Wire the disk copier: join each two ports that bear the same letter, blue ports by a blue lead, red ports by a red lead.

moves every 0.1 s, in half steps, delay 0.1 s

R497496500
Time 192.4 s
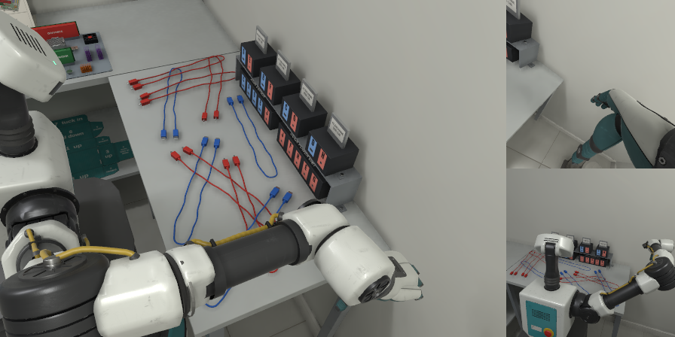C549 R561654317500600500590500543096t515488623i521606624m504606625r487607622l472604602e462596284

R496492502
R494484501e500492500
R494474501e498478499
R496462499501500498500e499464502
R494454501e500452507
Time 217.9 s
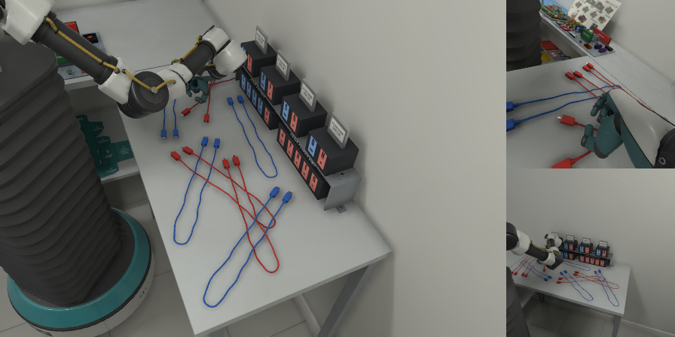C549 R466701497482597485426496567008t518531606i518564608m506543575r490540566l479539560e445645429

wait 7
R498498499
hold
hold
hold
R494506495493498505500
R489514491487498512500
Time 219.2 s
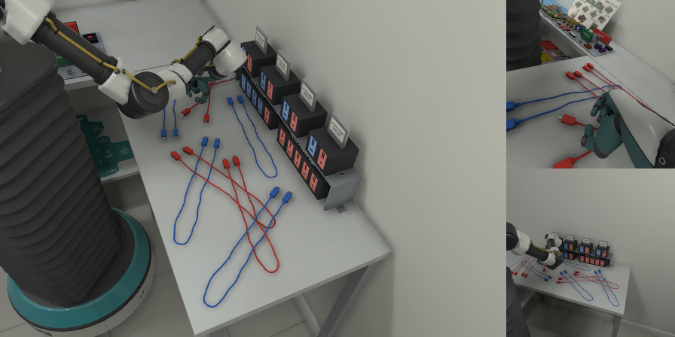C549 R466701497482597485426497567008t518531606i518564608m506543575r490540566l479539560e445645429

R485524490480498517500
R485528490479498518500
R488528492487498512500
R491524495493498505500
R494518498
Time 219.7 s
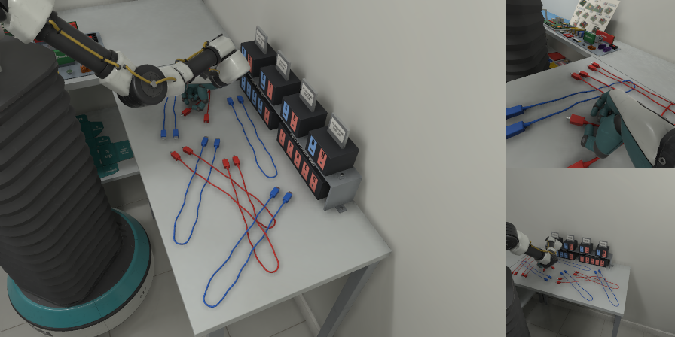C549 R463708494470591472426496567008t518531606i518564608m506543575r490540566l479539560e443646439

R497512497
hold
Rt499499501
Rt499499502i500499500
hold
Rt499498502
Rt498498502
hold
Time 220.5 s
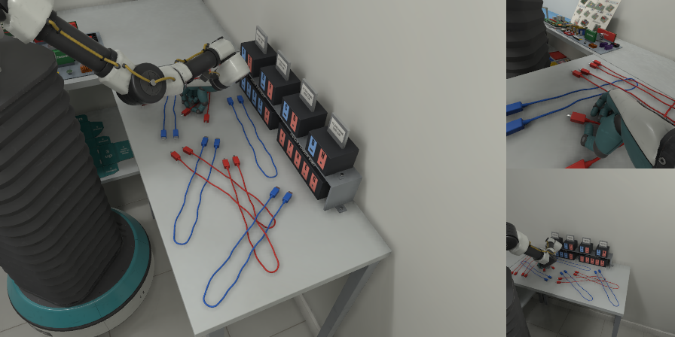C549 R463710494471591471425497566007t518531606i518564608m506543575r490540566l479539560e442647442

Rt498497502
R497500500
R495500496t499503501i501495500
R492500493
R492502491i500495500
Rt500503500i500495500
Rt500502501i500495500
Rt500497501i500495500
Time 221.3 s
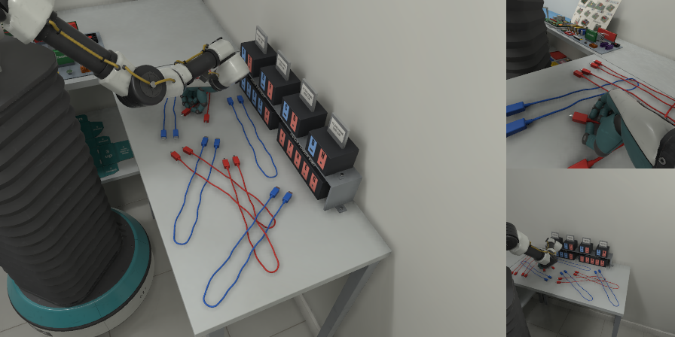C549 R463710493471591471425497566001t517535605i518558608m506543574r490540566l479539560e442647440

Ri501495500
Rt500501500i500498499
Rt501505499i501496497m500500497r500500498l500501498
R497500497t501509497i501493495r500500497l501500497
Rt501510496i502492495m500500497
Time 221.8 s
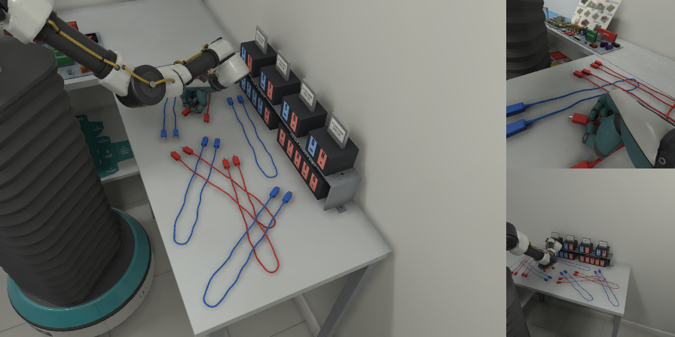C549 R462710493471591471425497566000t518535605i519553607m506543574r490540566l479539559e442647440

Rm500500497r500500497l501500497
Ri501492495m500500497r500500497
Rt501509496m500500497l500500498
Ri497493496m500500497r500500497l500500498
Ri496494497m500500497l500500498
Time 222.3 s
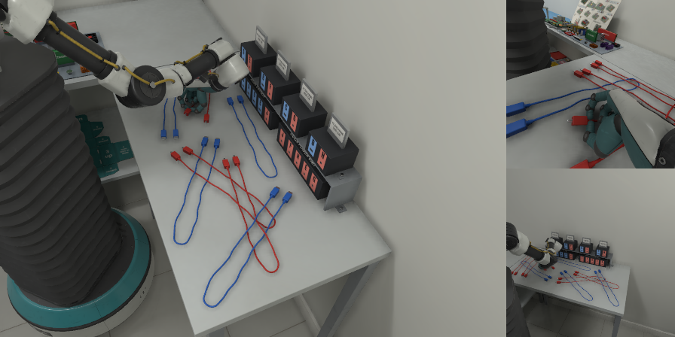C549 R462710492471591471425497566000t517537605i525551606m506543569r490540561l479539555e442647440

hold
R497488500i497493496m500500497r500501498l500501498
R499466502t502509496i500491495r500501498
R503442505500508500500t502508497i500492495m500501498
R509424508500520500500t502505498i501495497m500501498r499501498l500501499
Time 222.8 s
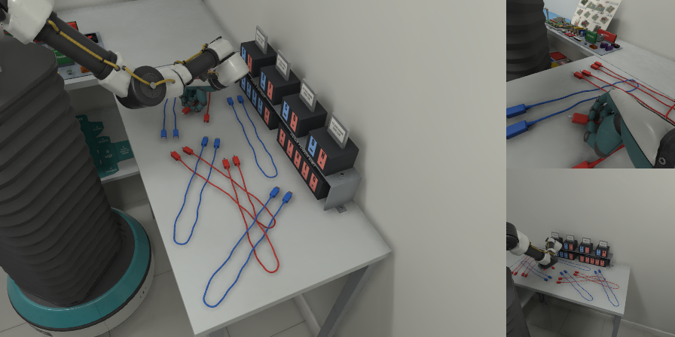C549 R462708493471591471425497566000t516537605i520552608m507544564r490541558l479540552e442647438

R513432506500538500500t502505499m500501499
R516458500500554500500i499495497r500501499l500501499
R515482498500566500500t501506498i499494497r500502499
R514492496500570500500t501507497i500493496
R514492496500570500500t502509496i501492495
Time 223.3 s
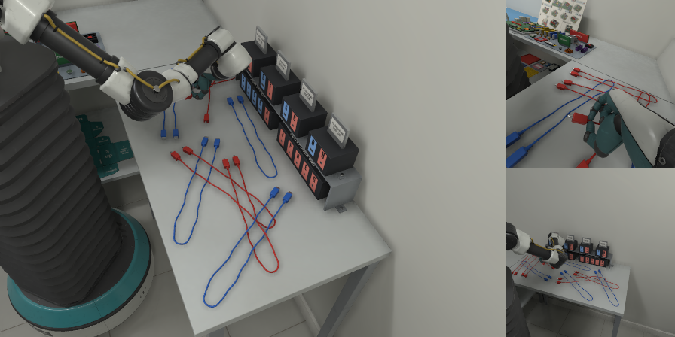C549 R466696494463591482452498588000t516537606i519552608m507545563r490542556l478541551e450640421

R514494496499570502500t502510495i502491494
R514494496499572502500t502511495i502490494
R514494496500572500500
R513492498500568500500
R510492498500558500500i502489493
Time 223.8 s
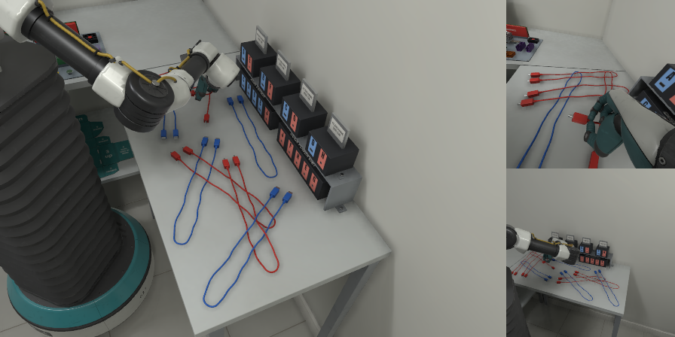C549 R470695494459591505511499599000t516538606i520552608m507545563r490543556l478542550e455624399

R508494499500552500500
R507494501500550500500
R506494502502550501500
R506492500502550501500
R507492498500554500500
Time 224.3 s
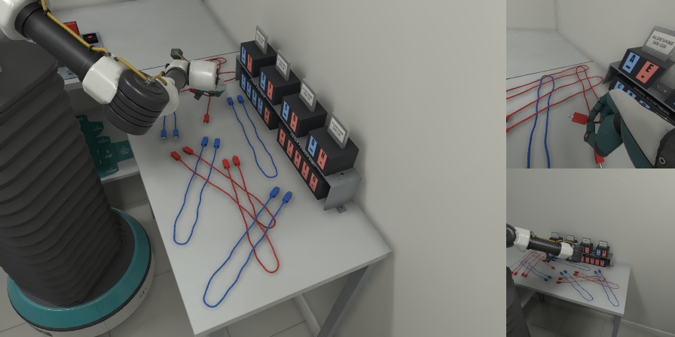C549 R472694494465591523554500584000t516538606i519552608m507545563r490543556l478542550e453620391

R508492499500558500500
R510494501500564500500
R511492502502568501500
R513492501502570501500t502510495i502490494
R513494498499570502500t503511494i503489493
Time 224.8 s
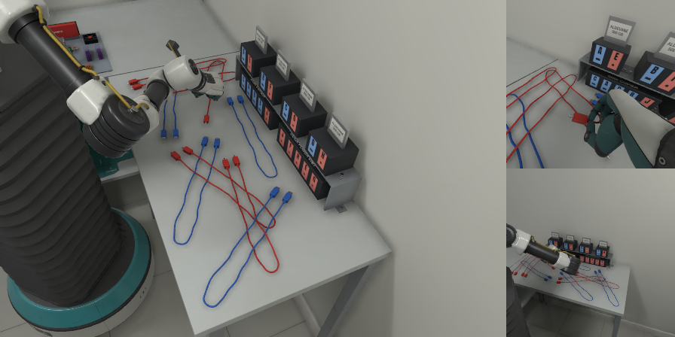C549 R476692494480591537588500547000t516538606i519552608m507545563r490543556l478542550e442633388

R515498495499570502500i502489493
R518500492500570500500
R522504487500570500500
R523504483500570500500
R527508478499570502500
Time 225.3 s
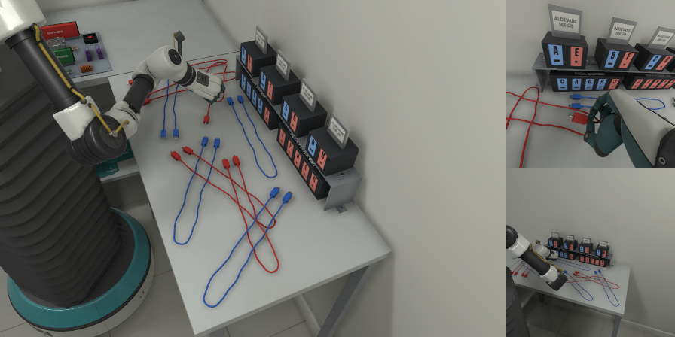C549 R481692492504590543599501488000t517538606i520552608m507545563r490543556l478542550e425653399

R532510472499570502500
R536512468500568500500
R539516462500570500500t502509495i501491494
R542518457500570500500t502508496i501492495
R545518454500570500500t502507496
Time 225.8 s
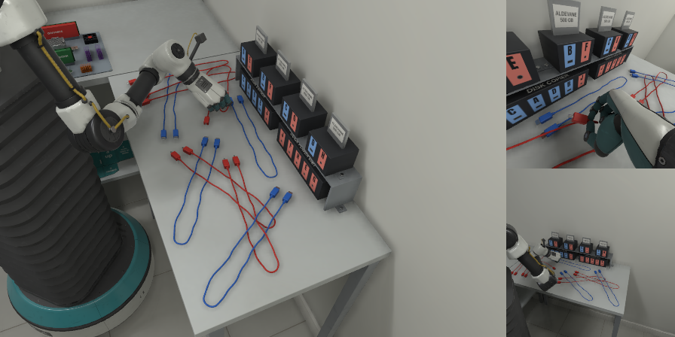C549 R490695484527590534575503433000t517538606i520552608m507545563r490543556l478542550e420660414

R548518454500568500500t502506497i501493496
R548520454500568500500t501507496i500492495
R550524464500560500500t502509496
R553528482500542500500t502510495i501491494
R551528499500524500500t502506497i501493496
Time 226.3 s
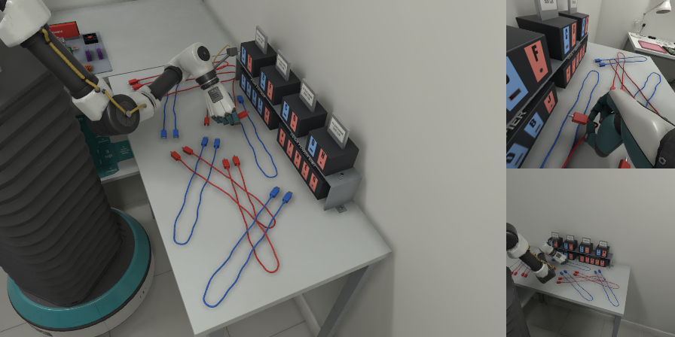C549 R503701472541590514526503404000t516537606i519552608m507545563r490543556l478542550e427658427

R543526511t502507496i501492495
R529518512t502508496
Rt502510495i502491494
Rt502509496
R497496500501500498500t501505498i499494497
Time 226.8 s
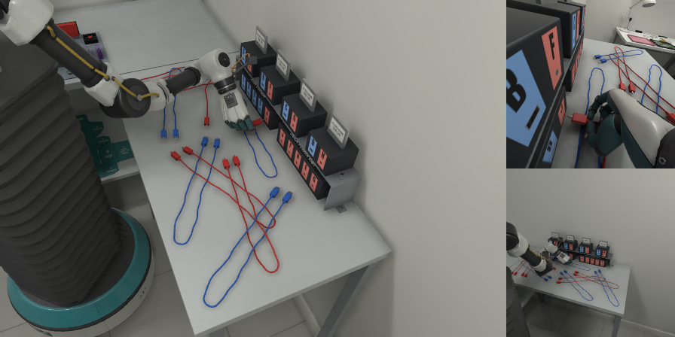C549 R513708473542590510515503401000t517537606i521552608m507545563r490543556l478542550e431655438

R497496500
hold
hold
hold
hold
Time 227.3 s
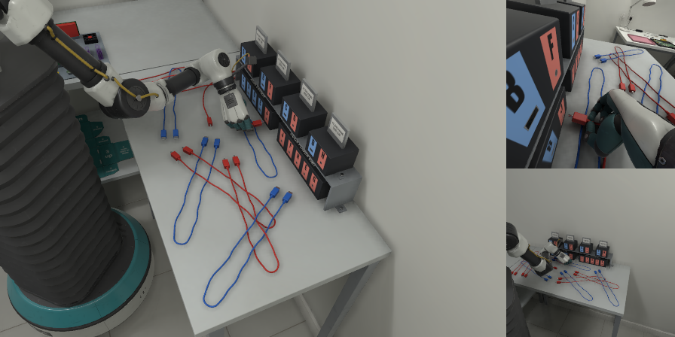C549 R513707473542590510515504401000t516537607i519552609m507545563r490543556l478542550e431655438

hold
R500492500493492502500
R501488498487484502500
R503486500485480502500
R503488500486480501500
R503492500492488501500
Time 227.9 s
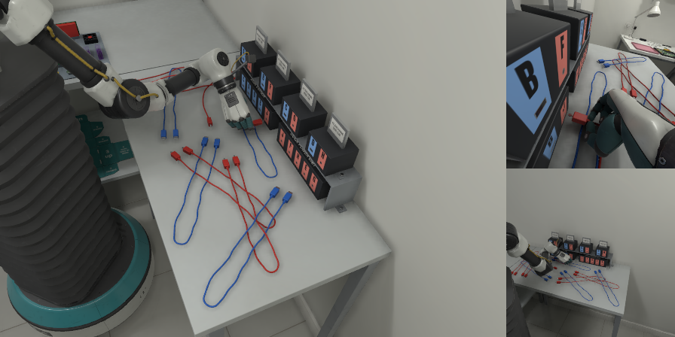C549 R513706473540591508524497403000t516537607i519552609m507545563r490543556l478542550e431655438

R503494500
R504496501
R505496504
R505496504
R505496504
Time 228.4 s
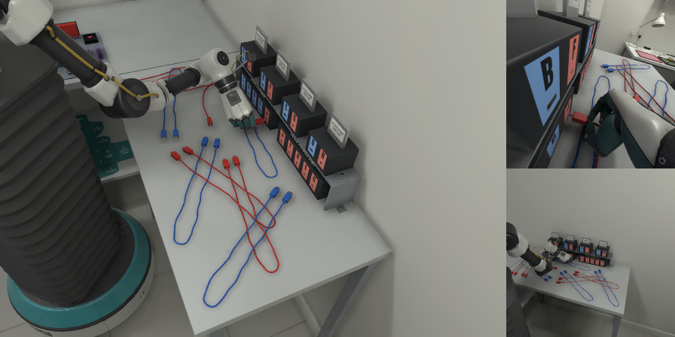C549 R514706473539592506529494405000t516537607i519552609m507545563r490543556l478542550e431655438

R506494502
R506492502t502506497i502494496
Rt502507496i502493495
Rt503508496i502492495
Rt502509495i500491494
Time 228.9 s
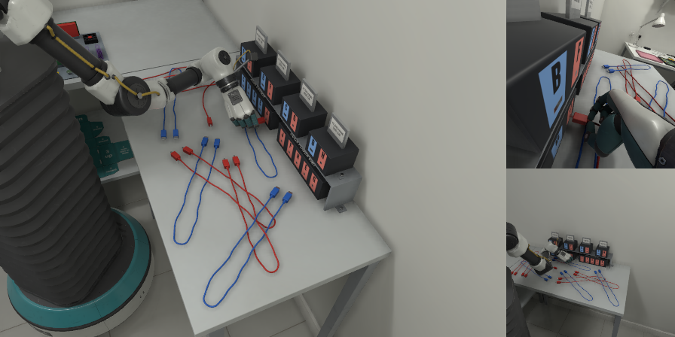C549 R515705474539592506529494405000t516537607i521552609m507545563r490543556l478542550e432655439

Rt502510495i499490493
Rt502511494i498489492
R500494506498498499500t502511494
R500496503
hold
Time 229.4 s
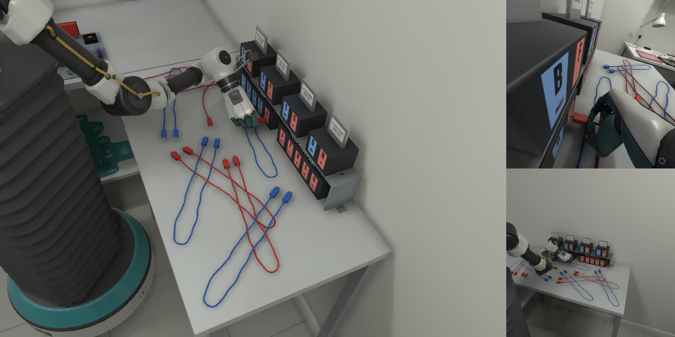C549 R516705474539592506529494405000t515537606i519552608m507545563r490543556l478542550e432655440

hold
hold
hold
R505494504
R509492508
R515490513
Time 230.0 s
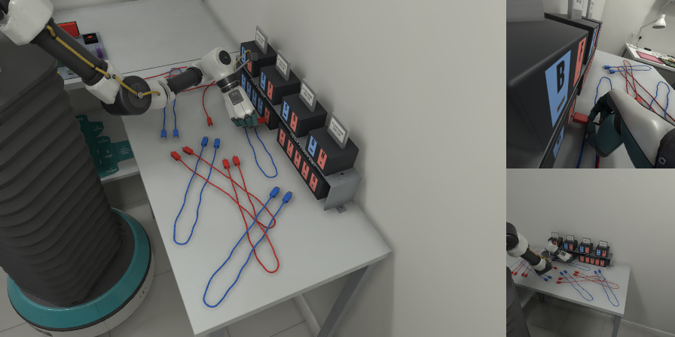C549 R516705474539592506530493405000t515538606i519552608m507545563r490543556l478542550e432655440

R519490514
R524492518
R522494517
R521492518
R521492516
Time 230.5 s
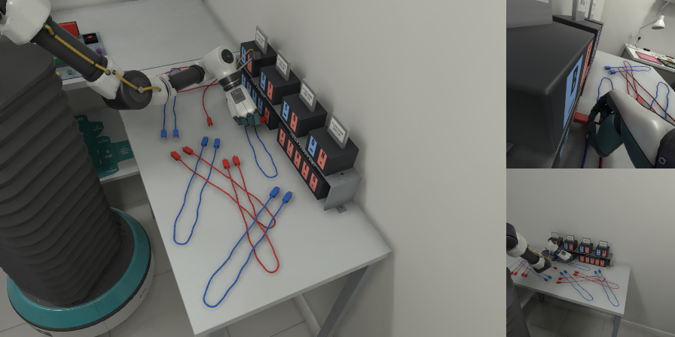C549 R517705475539592505529493405000t515538606i519553608m507545563r490543556l478542550e433653444

R512492511
R505492504
R500494500
R495494496
hold
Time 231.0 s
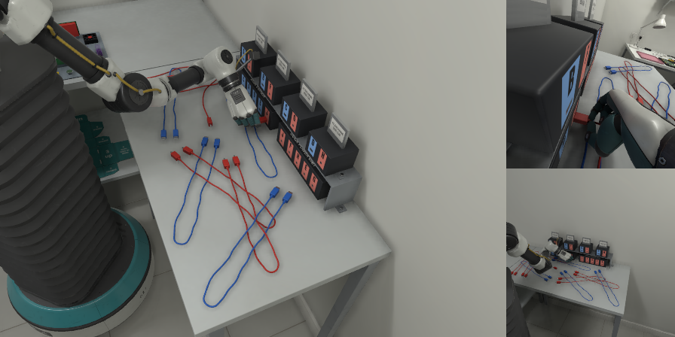C549 R517705475540592506530493405000t515538606i519553608m507545563r490543556l478542550e433654442

hold
hold
hold
Rt503508496i502492495
Rt503505498i501494497
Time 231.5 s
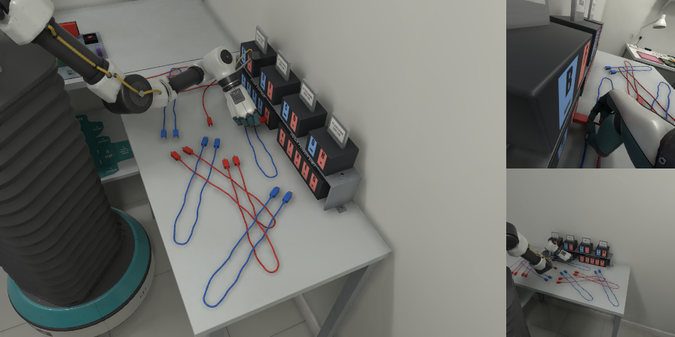C549 R517705475540592506530493405000t515537606i519552608m507545563r490543556l478542550e433654441

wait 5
Rt502503498i500498498m500500502r500499502l500499501
Rt502497499i499506499m500499507r500498506l501498505
Rt502493501i499511499r500499506l501497506
Rt502493500i499511500m500499508r500498508l501499507
Rt500495500
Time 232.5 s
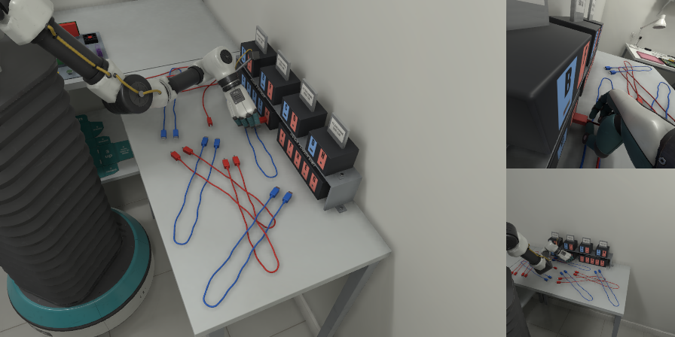C549 R517705475540592506530493405004t517533607i518560608m507544569r490542561l479539556e432654441

Rm500500504
Rt500499500i499500500l500500501
R497494500i500499500
R490478496t500501500
R480458493500498500500
R465444491500490500500
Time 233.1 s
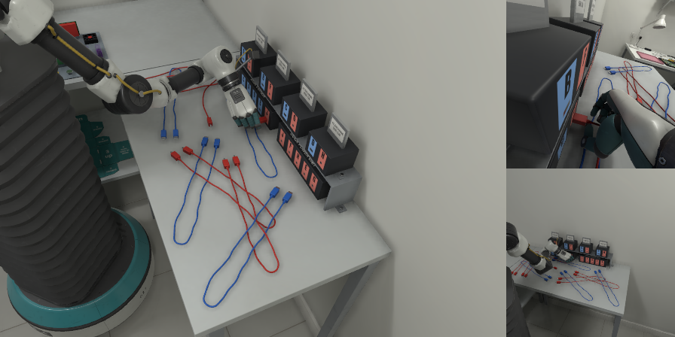C549 R517704474540592506530493405009t517530606i518564608m507543574r490540566l479539559e433654440

R454442492500478500500
R458462506502458501500
R470484522502442501500
R481500531502436501500
R484504534503434500500
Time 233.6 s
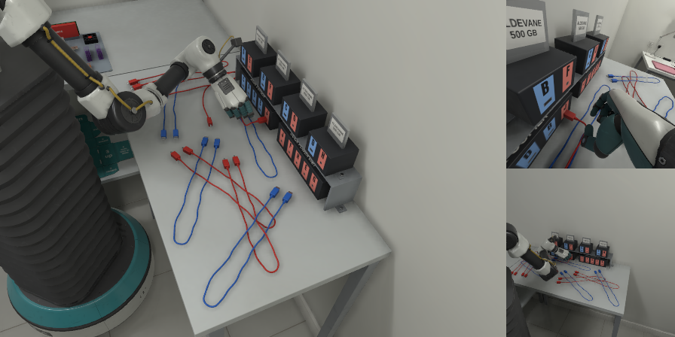C549 R508694475536592516553494416008t517530606i518564608m507543574r490540566l479539559e431656423

R485502535503432500500
R485502535503432500500
R485500535502434501500
R484502537502432501500
R484502537502432501500
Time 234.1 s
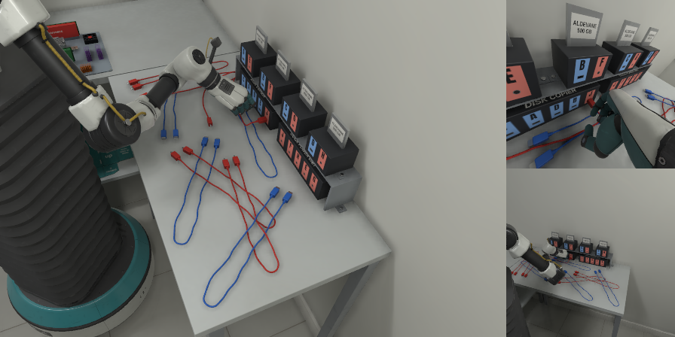C549 R504695485521591535591495458008t517530606i518563608m507543574r490540566l479539559e432652407

R485502535502434501500
R488502535502438501500
R488504532502444501500
R492520522500462500500
R496532510500482500500
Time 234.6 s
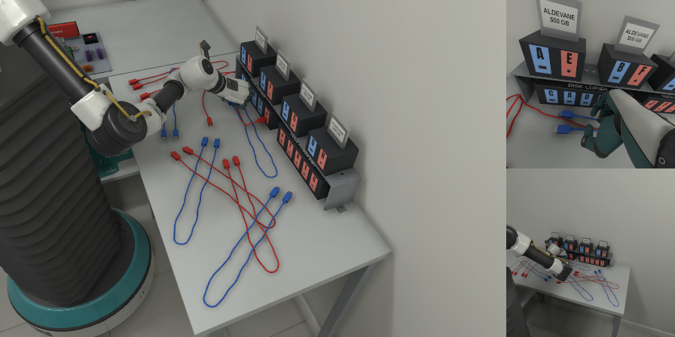C549 R500696493498591541599496513008t517530606i518563608m507543574r490540566l479539559e438644399

R498526506
hold
R499498502
hold
hold
hold
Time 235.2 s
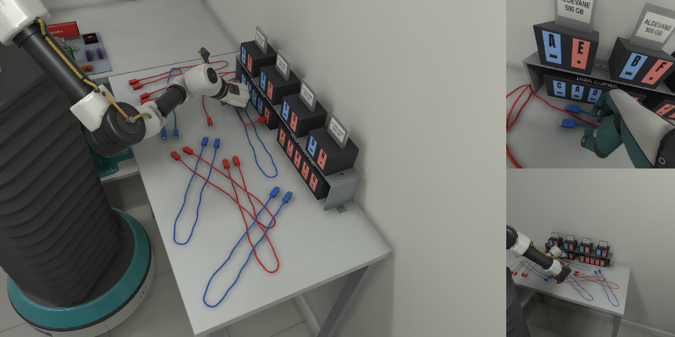C549 R499701495495591541598497520008t517530606i518563608m507543574r490540566l479539559e437646401

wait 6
R499496502
hold
hold
R495506512500488500500i500498499
R489516522500478500500t501504498i501495498m500500498r500500499l500500499
R488526526500474500500t500501499i500498499m499500500r500501500l501500500
R487530524500476500500t501505498i501496498m500500498r500500498l500500499
R491530516t500500501i500500501m500500501r500500501l500500501
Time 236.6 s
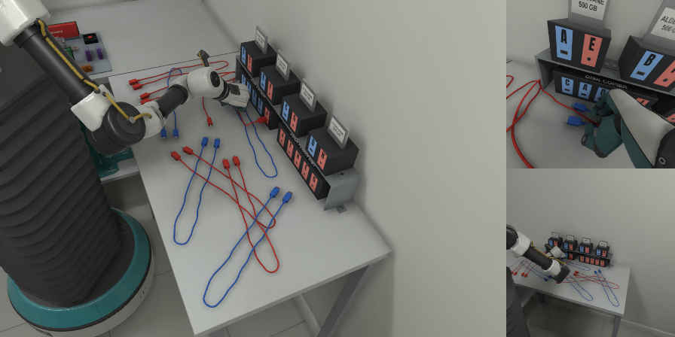C549 R498704498490591540595497532004t518533605i518560607m506543573r490540565l479539559e436648404

R495526509500494500500t500503499i500497499m500500498r500500498l500500499
R496516505t500502502i500497502m500500502r500500501l500500501
R496506507t499503501
Rt499499501i500497501
Rt500502499i500498499m500501500l501500500
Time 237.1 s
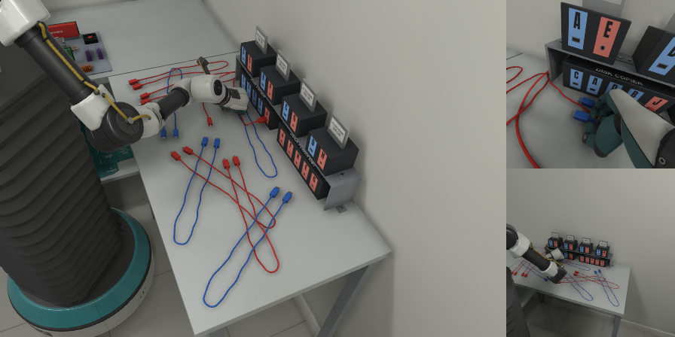C549 R497710500487591539592497538000t518535606i519557608m506543574r490540565l478539559e433651408

Rt501506497i501494497m500500497r500500497l501500497
Rt502510496i502491495
Rm500500497r500500497
Rm500500497r500500497l501501497
Rt501508496i501492496m500500497
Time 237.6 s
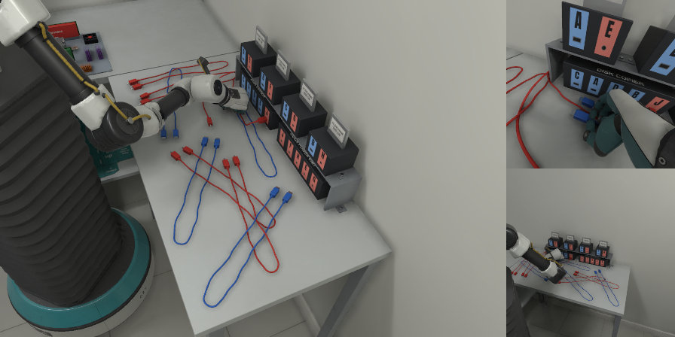C549 R497710501487591539592497538000t518539605i519555606m507543571r490540563l479539557e433652408

R496488502m500500497r500500497
R497468500m500500497r500500497l500500498
R502444494500506500500t500507497i501493497m500500497l500500498
R508426485500516500500t500504498i501496498m500500497r500501497l500500498
R508436478500532500500t500503499i500496499m500500497l500501498
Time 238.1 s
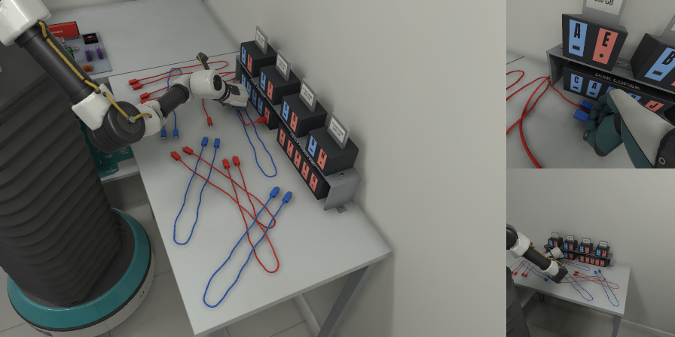C549 R497705501488591539593497537000t518539605i519555607m507543566r490540559l479540553e435649406

R503464476500550500500t501504498i501496498m500501498
R497494476500564503500t501505498i501495498r499501499
R494504476500570503500t501507497i501493497m500501499r499502499l500501499
R496504478500568500500t501508496i502492496
R497504476500568500500t501509495i502492495
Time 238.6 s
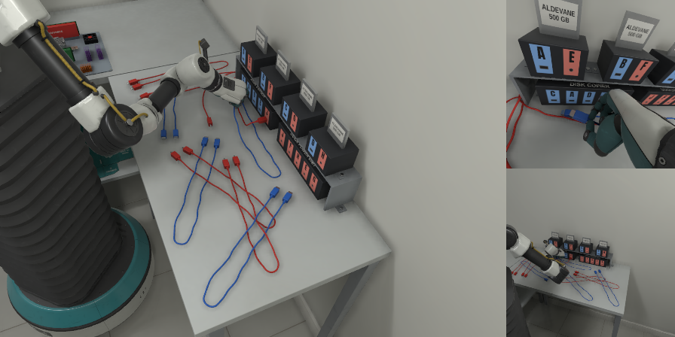C549 R499697494504591541600498494000t518538606i519554608m507544563r490542556l478541551e433650404

R497504476500568500500t501510494i502491494
R496504478500568500500i500491494
R496504478500568500500t501510495i499491495
R497502479502568501500i496493496
R499502480502568501500
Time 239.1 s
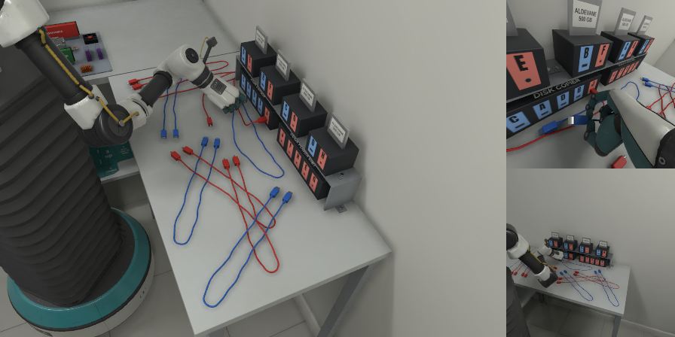C549 R499699488526591533580498440000t517539605i525552607m507545563r490543556l478542551e424659418

R499504480500566500500i497492495
R508510485499556502500
R524518497499542502500t504508496i502492495
R535524509500524500500t503507497i501493496
R537524516t503504498i501495497
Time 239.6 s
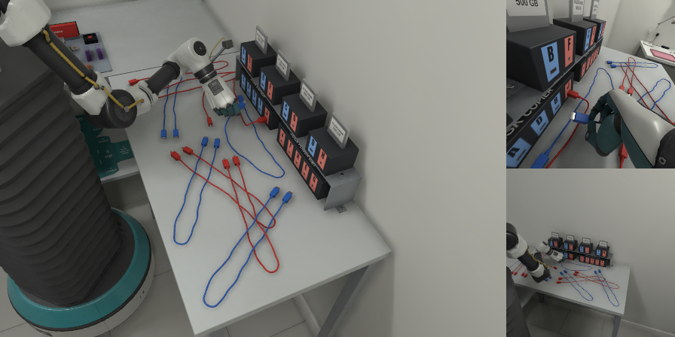C549 R502701483538591517541500409000t515539606i519554608m507545563r490543556l478542551e424660435

R526516512500502500500t503505498
R513504506
hold
hold
hold
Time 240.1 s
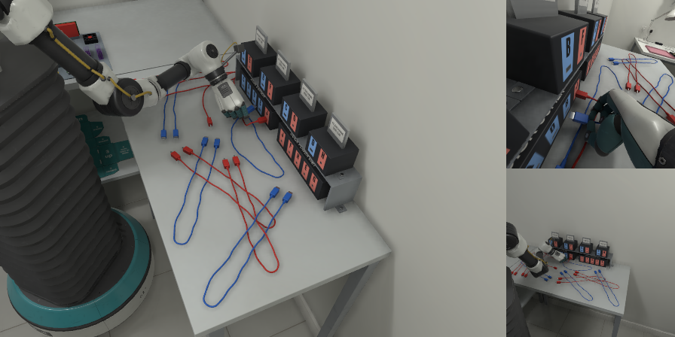C549 R508705486539591515537500407000t516539606i519554608m507545563r490543556l478542551e426658442

hold
hold
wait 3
R498500499505508504500
R501504498508518509500
R503506497509522511500
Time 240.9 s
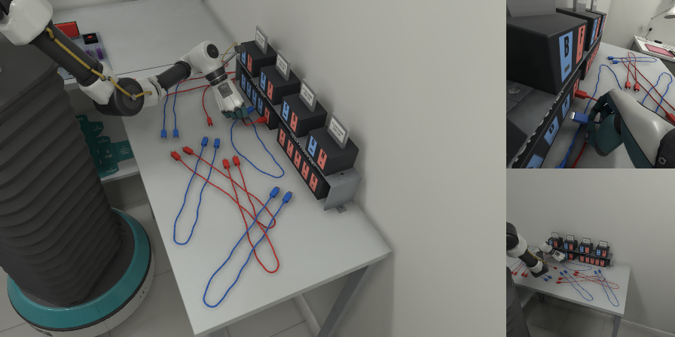C549 R507706485538591515534502406000t516539606i519554608m507545563r490543556l478542551e426657442

R503504497509520508500
R501502498506512505500
R503498503
R505496504
R506496502
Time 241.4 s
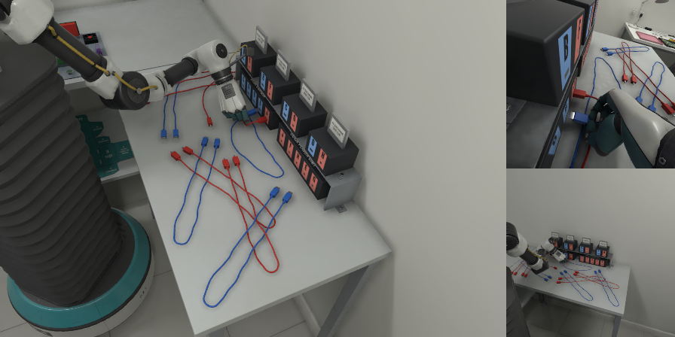C549 R509708485535592516522508403000t516539606i519554608m507545563r490543556l478542551e429655446

R506496502
R506496502
R503496503
R503494503
hold
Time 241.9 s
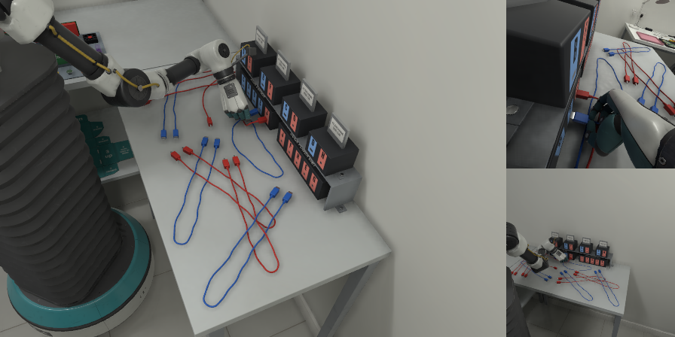C549 R510708486534593516523508403000t516539606i519554608m507545563r490543556l478542551e430654447

R502490501t503507497i501494497
R500488500t503508496i501493496
R500484500t503509495i501492495
R500484500t503510495i502491495
R500484500t503511494i502490494
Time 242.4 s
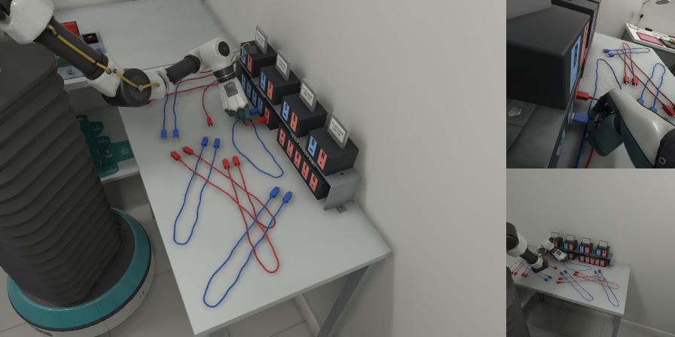C549 R510706486534593516523508403000t515539606i519554608m507545563r490543556l478542551e431654447

hold
hold
hold
R500494503
hold
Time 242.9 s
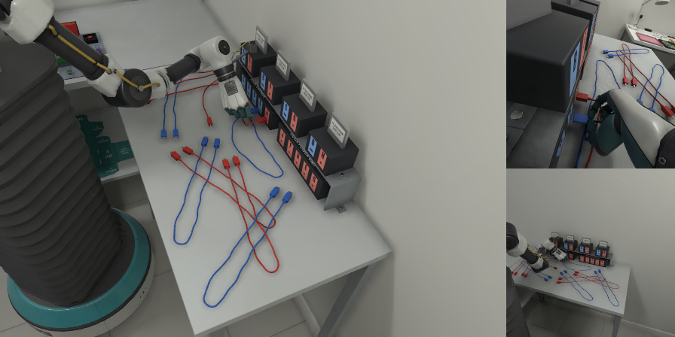C549 R510705486534593516522508403000t515539606i521554608m507545563r490543556l478542551e431654447

hold
R506494505
R511494509
R515492513
R518492516
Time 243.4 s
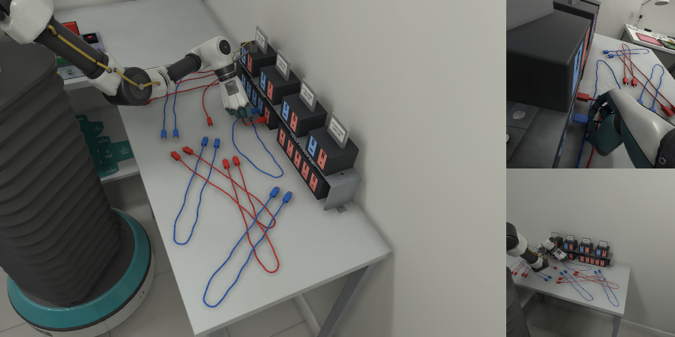C549 R511705486534593515522508403000t515540606i520554608m507545563r490543556l478542551e431653448

R524492518
R522492517
R522492517
hold
R515492510
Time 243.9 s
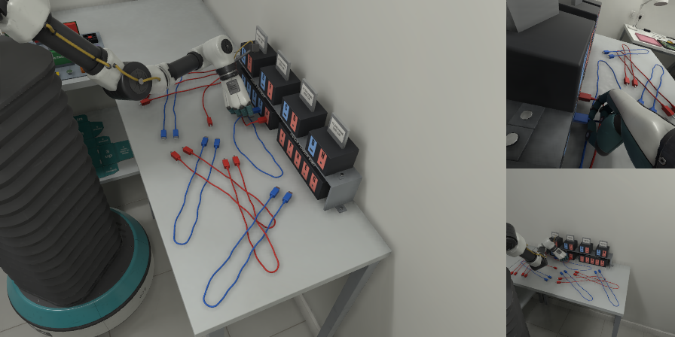C549 R512705487534593515522508403000t515540606i520555608m507545563r490543556l478542551e432652451

R506492505
R500494500
R497494497
R497494497
hold
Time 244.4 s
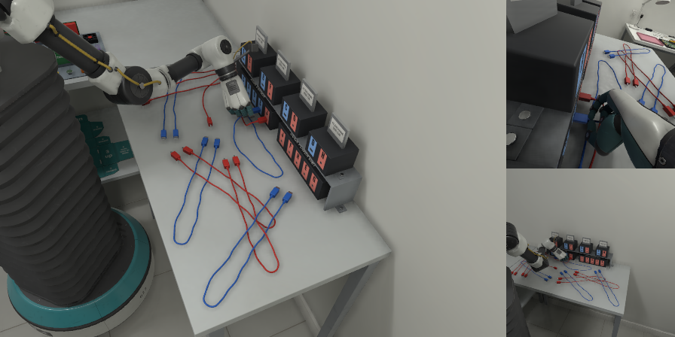C549 R512705487535592516523508403000t515540606i520554608m507545563r490543556l478542551e432653448

hold
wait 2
Rt503507496i500492496
Rt503506497i500494497
Rt503502498i500497498m500500502r500500502l500499501
Rt503496499i499504499m500499507r500499503l501499503
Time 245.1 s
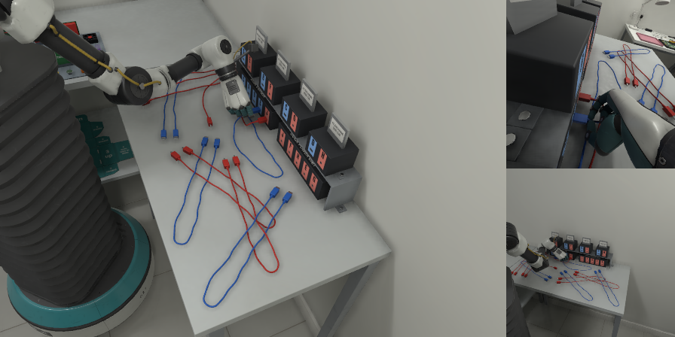C549 R512705487534593516523508403000t515539607i520554608m507545563r490543556l478542551e431653448

Rt502492500i498509500m500499507r500498508l501498507
Rt501492500i498510500m500500506r500499505l500499505
Rt500492501m500500506l500499503
Ri499502500r500500502l500500502
Rt500499500
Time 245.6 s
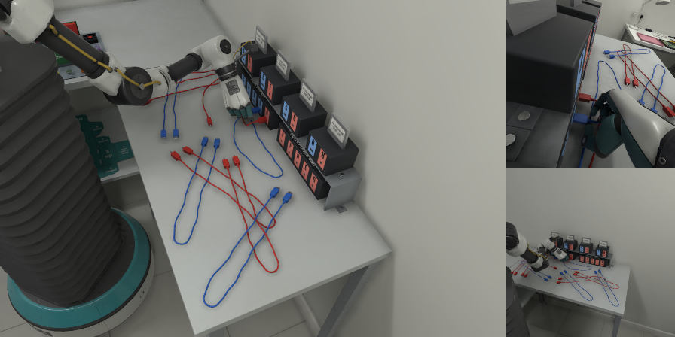C549 R512705487535592516523508403009t517529607i518564608m507544573r490541563l478539557e431653448

R496494499r500500502
R490478496t500502500r500500502l500500501
R481458491
R465444483499492502500r500499501l501500501
R450442475498480506500
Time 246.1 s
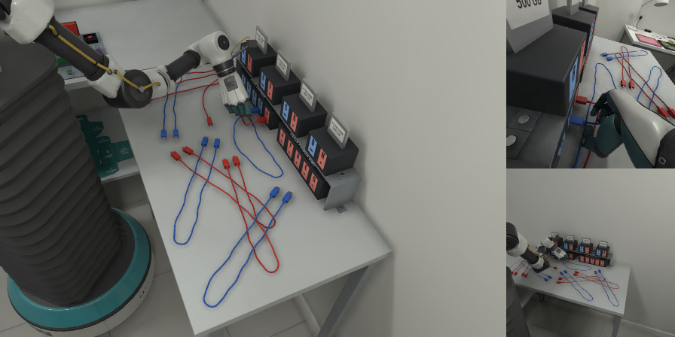C549 R510700486535592516523508403009t517530607i518564608m507543574r490541566l478539559e431654446

R450460472495460509500
R461482474491444511500
R469500478488436511500
R472502481486434509500
R472500483488436508500
